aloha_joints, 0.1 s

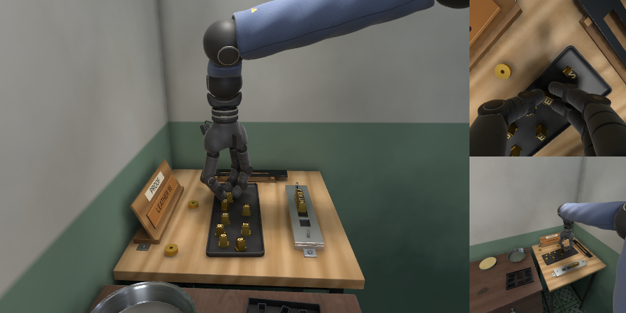R joints 111 19 -130 65 -68 31 -121, 984 -231 33, 0 0 -100, -24 -97 0, 8, tips 0 -17 176, 15 10 178, -15 16 178. Torso joints 568. Base. Camera 530 341 406, 56 -75 -36, -80 -60 -1
[1.940, 0.336, -2.261, 1.133, -1.193, 0.544, -2.119, 0.05, 0.000, -0.017, 0.176, 0.015, 0.010, 0.178, -0.015, 0.016, 0.178, 0.568, 0.000, 0.000, 0.000]

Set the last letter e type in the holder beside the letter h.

[1.940, 0.336, -2.261, 1.133, -1.193, 0.544, -2.119, 0.04, 0.000, -0.016, 0.176, 0.015, 0.010, 0.177, -0.015, 0.014, 0.177, 0.568, 0.000, 0.000, 0.000]
